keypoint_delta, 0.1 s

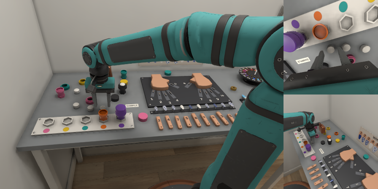R -144 488 593, 0 100 0, -100 0 -9, 45. Camera 527, 3 59 81, 100 -5 0

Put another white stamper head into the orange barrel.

R500514500
